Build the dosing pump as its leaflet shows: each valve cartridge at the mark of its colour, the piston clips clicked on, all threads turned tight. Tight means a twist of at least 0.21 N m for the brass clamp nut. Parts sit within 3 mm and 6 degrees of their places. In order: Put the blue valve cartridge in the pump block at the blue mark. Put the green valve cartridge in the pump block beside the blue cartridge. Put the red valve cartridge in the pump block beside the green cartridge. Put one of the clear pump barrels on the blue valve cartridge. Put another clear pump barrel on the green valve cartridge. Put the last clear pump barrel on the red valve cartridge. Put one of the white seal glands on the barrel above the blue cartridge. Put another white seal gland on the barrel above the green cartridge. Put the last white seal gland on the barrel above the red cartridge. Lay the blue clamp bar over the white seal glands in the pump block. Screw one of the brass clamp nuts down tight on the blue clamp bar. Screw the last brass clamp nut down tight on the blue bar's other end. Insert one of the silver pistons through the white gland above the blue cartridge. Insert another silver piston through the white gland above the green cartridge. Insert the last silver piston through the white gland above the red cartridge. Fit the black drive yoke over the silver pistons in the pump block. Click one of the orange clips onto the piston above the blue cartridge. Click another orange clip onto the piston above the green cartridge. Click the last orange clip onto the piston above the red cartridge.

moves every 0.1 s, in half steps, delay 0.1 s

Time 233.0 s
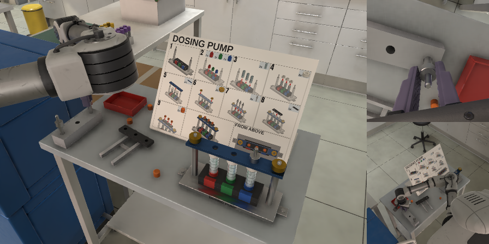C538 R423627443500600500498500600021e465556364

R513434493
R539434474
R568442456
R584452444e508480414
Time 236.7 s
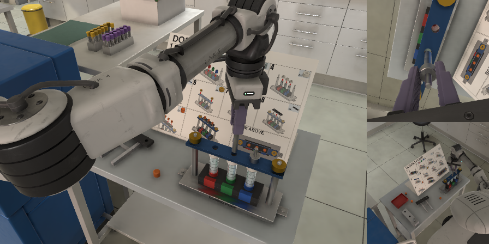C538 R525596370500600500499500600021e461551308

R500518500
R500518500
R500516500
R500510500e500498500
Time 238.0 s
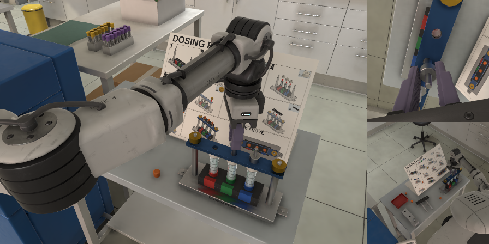C538 R525607369500600499499501600021e461557307

R497522501
R499514502500500500510
hold
R500506500
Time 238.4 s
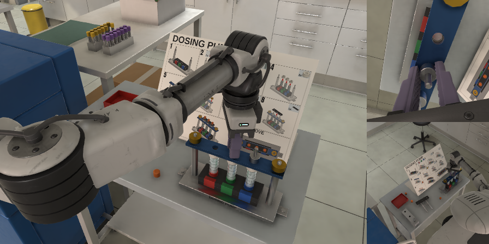C538 R525612369500600499499501600021e461560306

hold
hold
hold
hold
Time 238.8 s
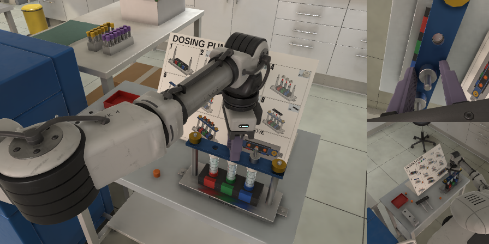C538 R525613369500600499499501600031e461560306

hold
R500484500e500486500
R499468502502500501507e499478502
R497448503e497472501
R486442506e496470499
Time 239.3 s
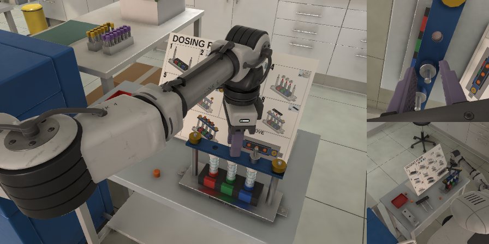C538 R525609370500600500499500600031e461558306

R455452517e490472486
R424472531
R404490540500502500500
R397498542500504500500e487494475
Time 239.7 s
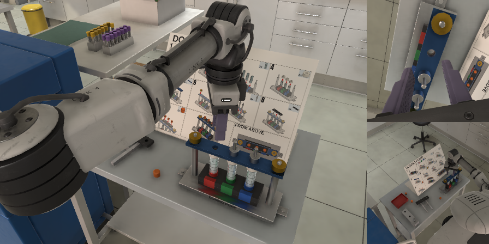C538 R511600375500600500499500600038e458553303

R395504541500506500500e489494480
R397504542500508500500e493494487
R397508542501508503500e495494494
R397510542501508503500
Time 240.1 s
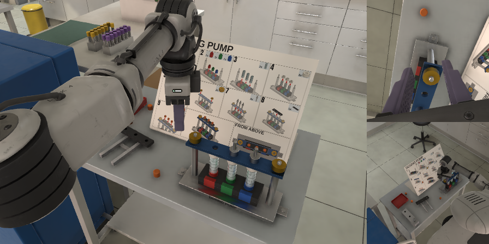C538 R490601384501600500504500600038e457552300

R395512541502508501500
R395510543502508501500
R397512543499508502500e511492524
R399512544499508502500e514488529
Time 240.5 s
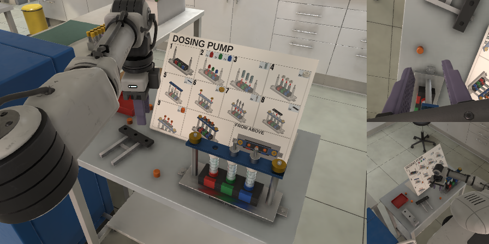C538 R471603391501600500509500600038e457552301

R399514542500506500500e515488534
R397514542502508501500e517492541
R397514542501508503500e518492550
R397514542501508503500e521490561
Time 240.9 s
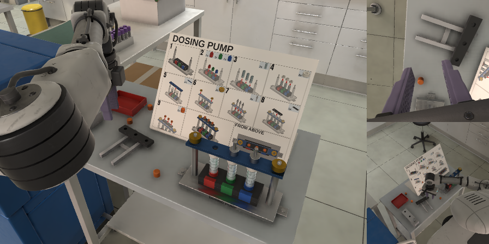C538 R450606399500600500515500599038e460549308

R397514542500506500500e521488567
R399514542500506500500e520486577
R400514540500506500500
R404512540501506503500
